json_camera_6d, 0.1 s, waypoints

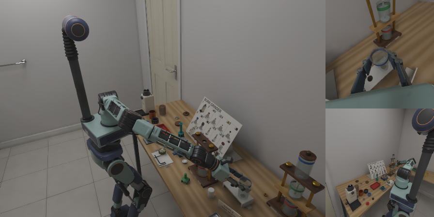R 393 360 1060, 83 53 19, -10 47 -87, 54. Base. Camera 1737, -5 -88 -47
{"arm": {"position": [0.393, 0.360, 1.060], "rotation": [0.550, -0.705, -0.447, -0.104, 0.474, -0.874], "gripper": 0.054}, "base": [0.000, 0.000, 0.000]}

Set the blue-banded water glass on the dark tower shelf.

{"arm": {"position": [0.393, 0.356, 1.058], "rotation": [0.550, -0.702, -0.451, -0.114, 0.473, -0.874], "gripper": 0.044}, "base": [0.000, 0.000, 0.000]}
